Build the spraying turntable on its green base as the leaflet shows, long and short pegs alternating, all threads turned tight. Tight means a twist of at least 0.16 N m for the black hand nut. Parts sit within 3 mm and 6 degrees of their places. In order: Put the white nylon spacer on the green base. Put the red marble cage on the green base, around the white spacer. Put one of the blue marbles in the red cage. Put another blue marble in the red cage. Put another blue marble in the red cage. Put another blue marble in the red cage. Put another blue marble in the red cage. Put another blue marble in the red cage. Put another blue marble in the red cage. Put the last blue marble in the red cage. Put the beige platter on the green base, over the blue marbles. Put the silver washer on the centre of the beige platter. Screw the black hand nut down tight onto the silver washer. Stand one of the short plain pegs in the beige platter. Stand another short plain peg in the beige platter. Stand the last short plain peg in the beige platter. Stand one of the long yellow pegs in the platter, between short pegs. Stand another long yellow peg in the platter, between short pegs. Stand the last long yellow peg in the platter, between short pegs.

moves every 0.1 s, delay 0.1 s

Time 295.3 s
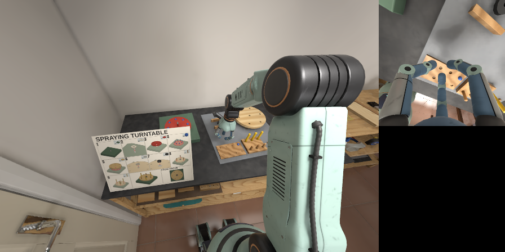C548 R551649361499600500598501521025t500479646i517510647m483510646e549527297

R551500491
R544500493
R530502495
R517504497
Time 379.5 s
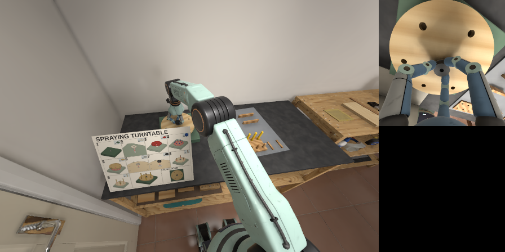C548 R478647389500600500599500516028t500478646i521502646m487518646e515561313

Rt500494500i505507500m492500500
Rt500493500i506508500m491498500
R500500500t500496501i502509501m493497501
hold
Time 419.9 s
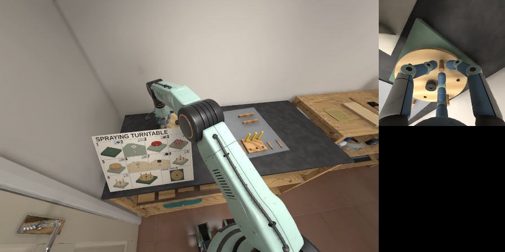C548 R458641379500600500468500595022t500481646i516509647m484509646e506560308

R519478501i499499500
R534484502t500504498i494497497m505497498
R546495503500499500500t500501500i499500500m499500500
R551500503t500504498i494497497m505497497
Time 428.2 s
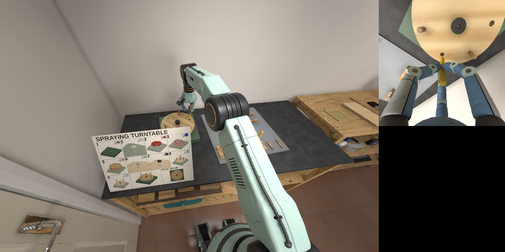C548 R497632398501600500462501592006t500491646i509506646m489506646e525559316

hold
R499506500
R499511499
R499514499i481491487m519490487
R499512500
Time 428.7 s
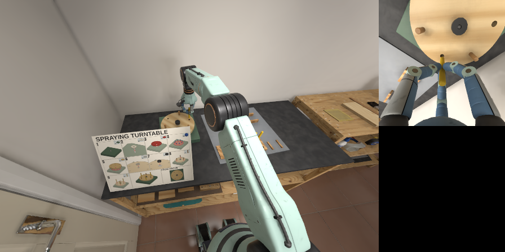C548 R497635398501600500462501592006t500491646i509506646m489506646e524560316

R500511500
R500508500
R500504500
hold
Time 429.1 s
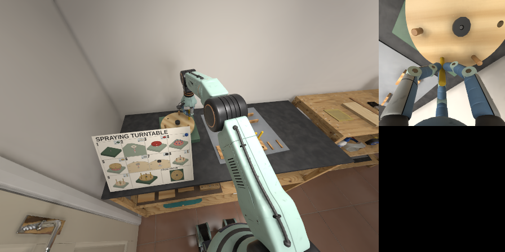C548 R496639398501600500462501592006t500491646i509506646m489506645e524561317

R500500500
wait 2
R500502500
R500505500
R500506500
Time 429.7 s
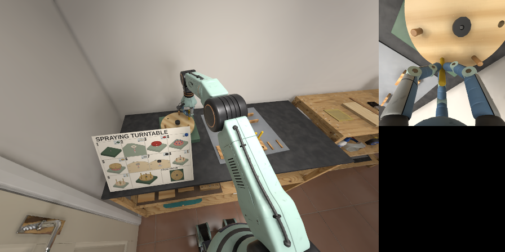C548 R496640398500600500462500592006t500491646i509506646m489506645e524561317

R500505500
R500503500
Rt500510494i486493491m515492491
Rt500503498i495497497m505497497
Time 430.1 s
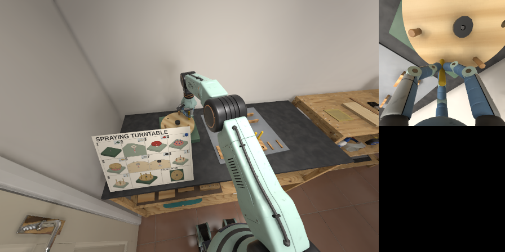C548 R496641398501600500462501592006t500491646i509506646m489506645e524562317

Rt500499500i501500500m499500500
Rt500497500i502502500m497502500
Rt500495500i504503500m496502500
Rt500493500i505503500m495503500
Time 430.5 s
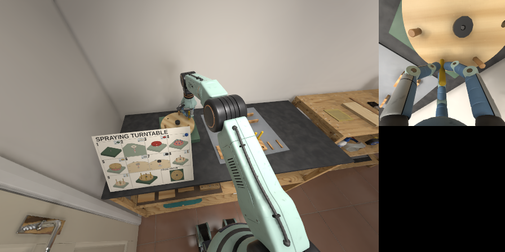C548 R496641398500600500462501592011t500488646i511507646m487508646e524562317

Rm497502501
hold
hold
hold
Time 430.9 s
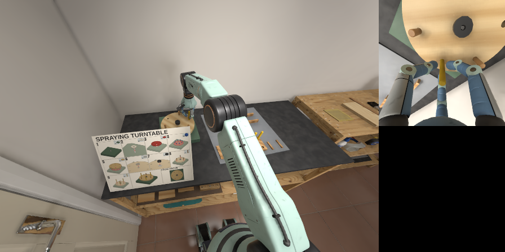C548 R496641398500600500462501592022t500482646i516510646m483510647e524562317

hold
hold
hold
R500494500
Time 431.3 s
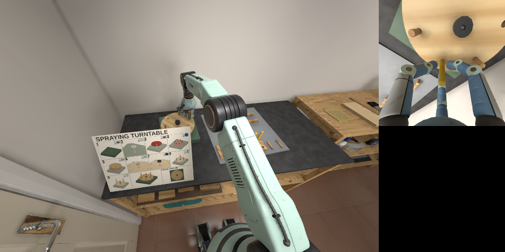C548 R496641398500600500462501592022t500481646i516510646m483510647e524562317

R500486500
R500473500
R503465499m501499499
R516468494t500504499i495496498m506496497
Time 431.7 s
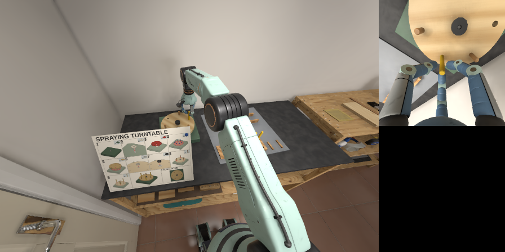C548 R497633398500600500462500592022t500481646i516510646m483510647e524560317

R530477489t500499500i501500500m501500500
R542487486t500505498i493496497m507496497
R547496484t500499501i502501501m498501501
R549500483m498501501
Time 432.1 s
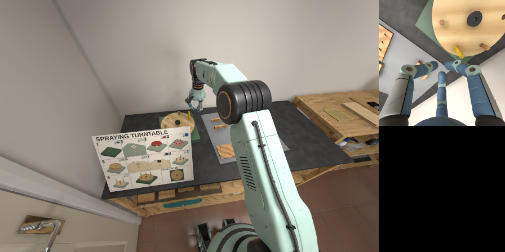C548 R511624394500600500462500592014t500484645i513507645m488507645e531547311

R550500482m496502502
R549500483
R550500483
R549500483
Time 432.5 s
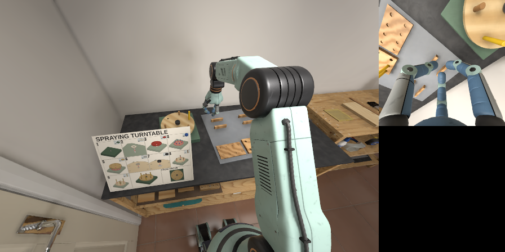C548 R533625386500600500462500592020t500482646i515509646m485509646e541535304

R550500483
R549500483
R549500483
R550500483
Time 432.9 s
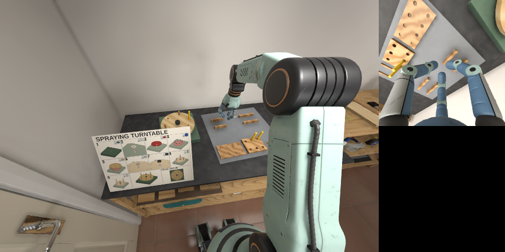C548 R555625379500600500462500592020t500482647i516509646m485509646e550529298

R550500483
R550500483
R550500483
R548501483
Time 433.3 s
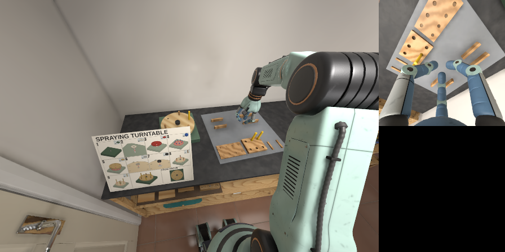C548 R577624371500600500462500592020t500482647i516509646m485509646e558525294

R546504484
R537514488
R525523492
R513522496
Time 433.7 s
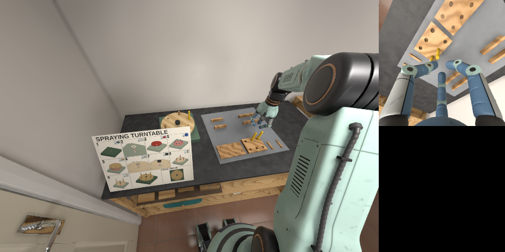C548 R595629365499600500462500593020t500482647i516509646m485509646e566525293

R504515499
R500508499
hold
R500500500
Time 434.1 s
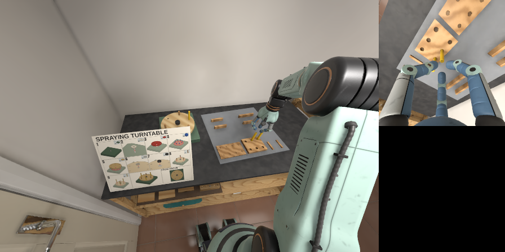C548 R597634365500600500462500593020t500482647i516509646m485509646e568528295

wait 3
R500506501
R500514502
R501524502
R501531502
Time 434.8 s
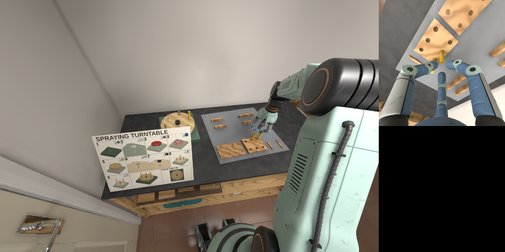C548 R597637365500600500462500593020t500482647i516509646m485509646e568529296

R500530502
R500526501
R500519500
R500514500
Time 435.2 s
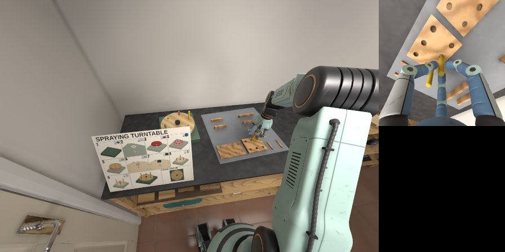C548 R597650365500600500462500593020t500482647i516509646m485509646e570534301

R500507500
hold
hold
Rt500505500i496498500m504498500
hold
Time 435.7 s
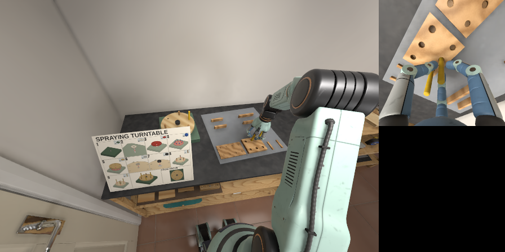C548 R597654366500600500462500593020t500482647i516509646m485509646e571536302

Rt500505500m504498500
Rt500505500i496498500m504498500
Rt500505500i496498500m504498500
Rt500501500i500499500m501499500
